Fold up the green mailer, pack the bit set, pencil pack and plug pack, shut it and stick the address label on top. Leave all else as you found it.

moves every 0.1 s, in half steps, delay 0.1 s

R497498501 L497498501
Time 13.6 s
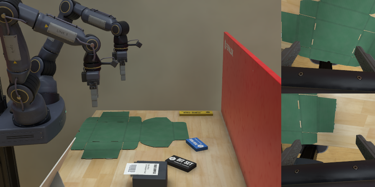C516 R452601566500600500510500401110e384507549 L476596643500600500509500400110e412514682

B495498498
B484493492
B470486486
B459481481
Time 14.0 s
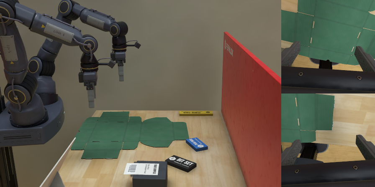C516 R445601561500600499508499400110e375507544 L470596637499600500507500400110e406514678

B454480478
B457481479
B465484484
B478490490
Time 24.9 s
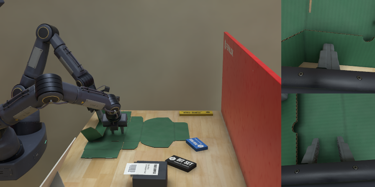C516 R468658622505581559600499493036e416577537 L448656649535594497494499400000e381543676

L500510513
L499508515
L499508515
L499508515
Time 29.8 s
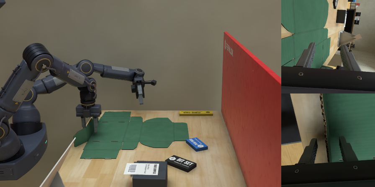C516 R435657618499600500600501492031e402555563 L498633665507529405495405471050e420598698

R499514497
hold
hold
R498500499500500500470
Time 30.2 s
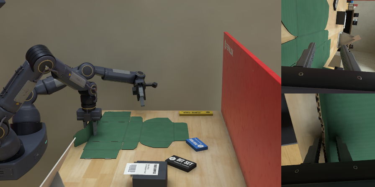C516 R435660618500600500600500492030e403556563 L498635665508529405495405471050e421599698

hold
hold
hold
R496500498
hold
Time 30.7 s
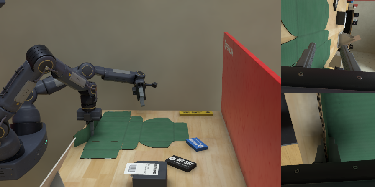C516 R435660618500600500600500492003e403556563 L498635665508529405495405471050e421599698

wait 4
L495498496
hold
L495496496
hold
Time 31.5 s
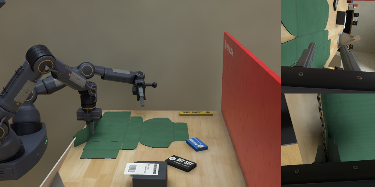C516 R435660618500600500600500492003e403556563 L498635664508529405495405471050e420598698

hold
R488498479504496500500
R478496458507490499500
R475494450510488498500
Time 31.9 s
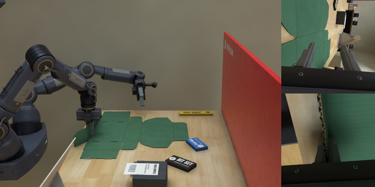C516 R434660615500600501600500495003e400554559 L498635664508529405495405471050e420598698

R475494450511488501500
R476492453513490502500
R478488454517490502500
R483482461530492503500
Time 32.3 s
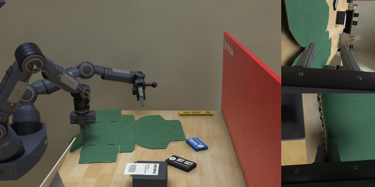C516 R429658605500600509600500504003e394551546 L498634664508529405495405471050e420598698

R488476470539496503500 L498498499
R491486482532500502500
hold
hold
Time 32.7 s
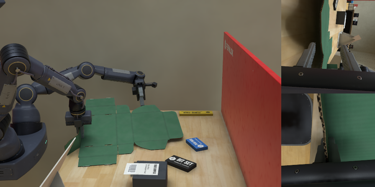C516 R427654599497597525600500509003e388550536 L498634664508529405495405471050e420598698

R497506505509502500500
L498500495499500502486
L498516477496498505500
L498530457492496507500
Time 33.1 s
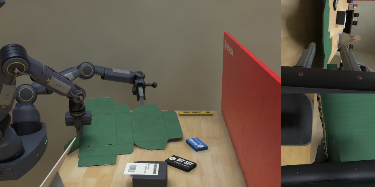C516 R427654599497597525600500509003e388550536 L498635664508528404496404471050e421598698

L501528443
L503520439499498502477
L504514440
L503514444
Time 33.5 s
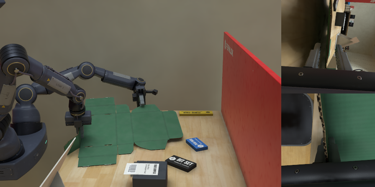C516 R427654599497597525600500509003e388550536 L499642650508526404500403474024e422597694

L502512450
L500508462
L500504478
L499500493
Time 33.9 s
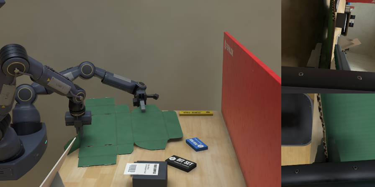C516 R427654599497597525600500509003e388550536 L499644642508526404500403474024e423597691

hold
L497498501500500500476
L498498499
hold
L498498499
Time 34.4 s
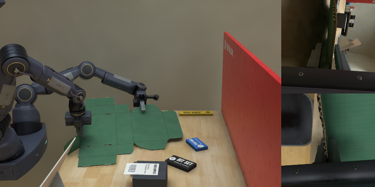C516 R427654599497597525600500509003e388550536 L499644641509526404500403474024e423597691

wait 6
L499498502
hold
hold
R498506504 L500482496503504484500
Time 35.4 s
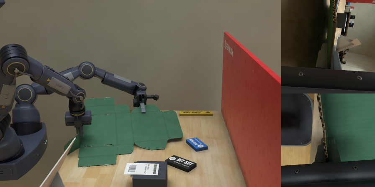C516 R427654599497597525600500509003e388550536 L499644641509525404500403474002e423597691

L498466490508510470500
R501504503 L498458486510510465500
R503506504 L498456486508512464500
R507506503 L496456485507512463500
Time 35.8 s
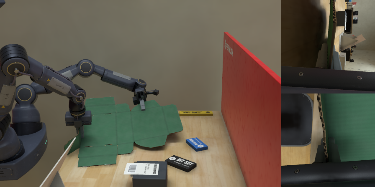C516 R427653599497597526600501508003e388551535 L499637639509528404479407471002e421591690

R510506503507502499500 L495458487504512464500e494476488
R512508503503502499500 L491460487502512463500
R513510504501504498500 L486464487499512464500
R513508504497504496500 L482472491497512465500
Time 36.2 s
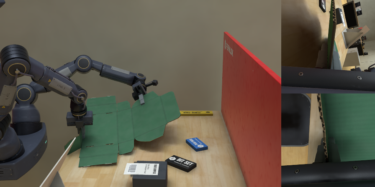C516 R429654599497597525600501508003e390551536 L499629636509527404452416472002e419586690

R518508504495504496500 L479478497495512464500
R518508504495504497500 L477486498492512465500
R518508504492504498500 L476492500492512465500
R519506502492504498500 L473494500494510466500
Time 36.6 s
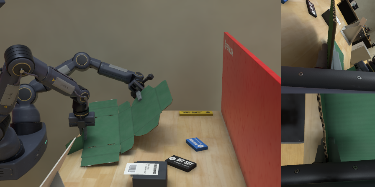C516 R431656599498598519600501508003e393552540 L496624636509519402430432480002e417584693

R517506502490504497500 L471496501492508465500
R515506501490504497500 L470498503491508467500
R515506501488504497500 L469500505491508467500
R515506501490504497500 L467502504494506466500
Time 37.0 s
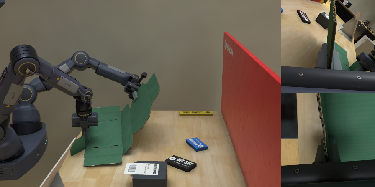C516 R434658599498599511600501507003e396552544 L491623637508510401413452488002e415584699

R515504501492502498500 L466502501495506464500
R515504501492502498500 L464504501497504465500
R514508502495502497500 L463506502497504465500
R513504502495502497500 L462504500499504466500
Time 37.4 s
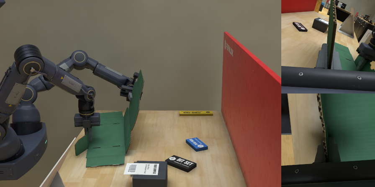C516 R437659599499600504600501507003e398553548 L484624638508503400403477492002e411583704

R511502501496502498500 L461506499499502464500
R509502500496502498500 L457508497501502465500e483488512
R508502502 L454508498501502465500
R506500501 L449506495504502464500
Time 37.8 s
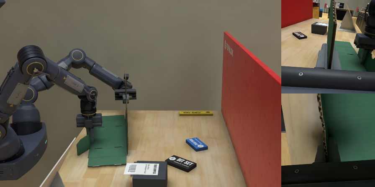C516 R439660598499600500600501506003e399554549 L476625638507499400400505493002e407581707

L455506496504502469500
L493502497502502496500
L538496500500500524500
L561496503499500535500
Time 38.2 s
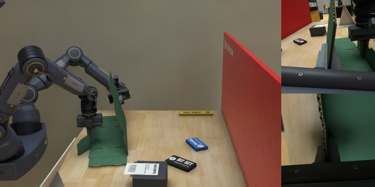C516 R439660598500600500600500506003e399554549 L472626638506499400402517494002e407581708

L563500503499500535500
L539500501500498522500
hold
L502498501
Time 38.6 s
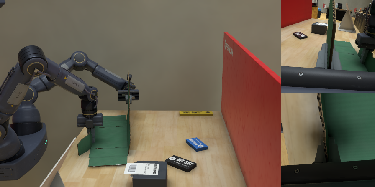C516 R440660599500600500600500506003e399554550 L482625638505499400400496495002e412585705

hold
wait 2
R496500498
R495500497 L500498500
hold
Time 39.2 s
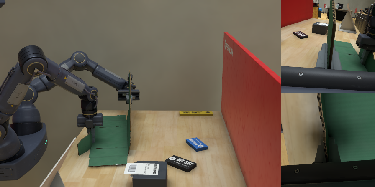C516 R439660599500600500600500506003e399554550 L482625639506499400400495494002e412585705

hold
hold
R496500498499502502523
hold
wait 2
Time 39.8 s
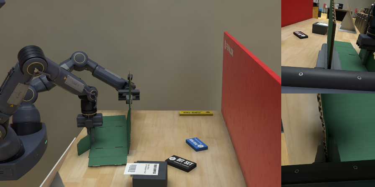C516 R439660599500600500600500506003e399554550 L483625638506499400400495494002e412585705

hold
L498500499
hold
hold
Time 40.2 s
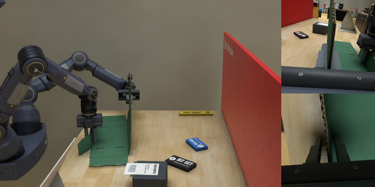C516 R439660598500600500600500505025e399554550 L483625639506499400400496494002e412586705

R498476499
R498434499
R496404500
R494398499
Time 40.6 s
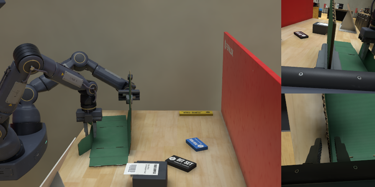C516 R439648598500600500600500505026e393550547 L483625639506499400400496494002e412585705

R491418491503512504474
R484454481507536508500
R480480473512556512500
R475494468515566516500
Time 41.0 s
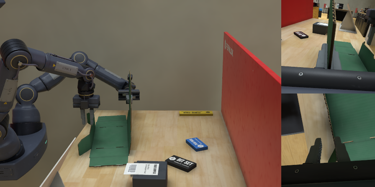C516 R436636595495600506598506481023e385546543 L483625639506499400400496494002e412586705

R475500468514568518500
R476502466514568518500
R476500466515570516500
R476498466515568516500
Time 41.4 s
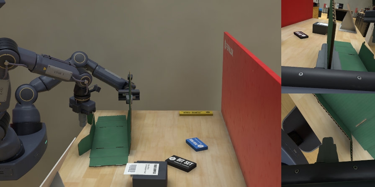C516 R431636588490597521574521436000e377545538 L483625639506500400400496494002e412586705

R479498465515568516500
R479500465515570516500
R479500465514570518500
R481498466514568518500
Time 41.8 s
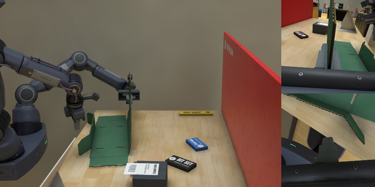C516 R426636580493593536528537411000e367543534 L483625639506500400400496494002e412586705

R485498475512550512500
R493500488506524505500
hold
hold
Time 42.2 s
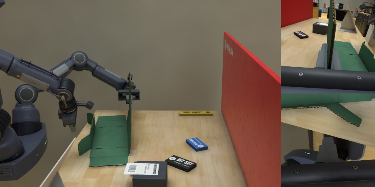C516 R425636577497590543505543410000e362542533 L483625639506500400400496494002e412586705

hold
hold
R500538500
R506576496
R518576480500502500500
